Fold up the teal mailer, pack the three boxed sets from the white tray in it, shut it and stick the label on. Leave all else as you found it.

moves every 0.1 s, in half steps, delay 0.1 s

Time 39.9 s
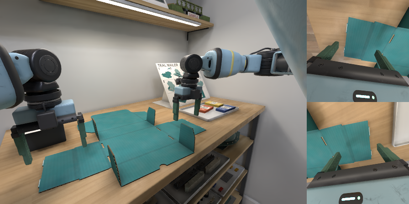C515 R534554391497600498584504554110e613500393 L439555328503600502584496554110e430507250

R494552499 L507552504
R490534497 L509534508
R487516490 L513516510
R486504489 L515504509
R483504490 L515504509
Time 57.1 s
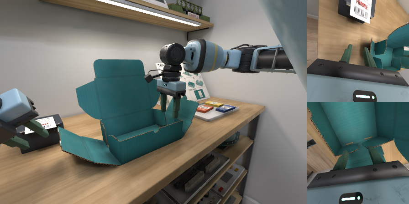C515 R515546379497600504446496584061e591497393 L429541324501578562577459550027e427507213

L558470547487498511500e494480580
L567492568486498508495e498482604
L568502578486498508500e507488616
L569504579488500509492e516488617
L568506578488500509500e527484619
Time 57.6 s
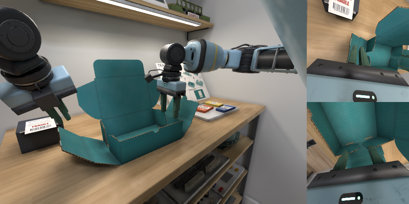C515 R515546379497600503446496584061e591497393 L444533336492585552578473556008e426502235

L562514576487498511500e534488614
L542538574487498511500e540500601
L520562563487498511500e540512582
L507558535490500508500
R502520497502498501500 L503538507496500502500
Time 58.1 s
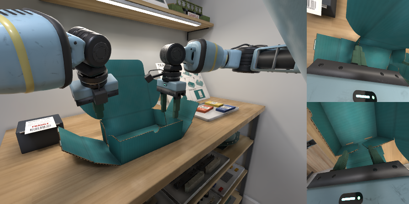C515 R515546379497600503446496584061e591496393 L457541356483590541580488559000e435501263

R499514497505492503500 L506520490
R496508500510488506511 L510520483
R495508504509490505500 L510524483
R497512505503496502511 L510524483
R497514510499498497500 L506520490
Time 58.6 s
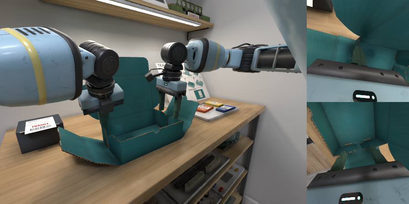C515 R513544380493599508441490580077e591496393 L460547354482590540580490559000e436504263

R496518507496498495500
R497520505494500494500 L499514497
R499522502494500494491
R500520500
R502516501500500500500
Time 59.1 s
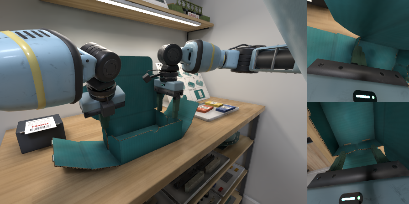C515 R513546381498600503441497580071e589497393 L461547353482590540580490559000e435504263

hold
hold
L494474487503500495513
L484440472511500490520
L461440456513498489500e465482426
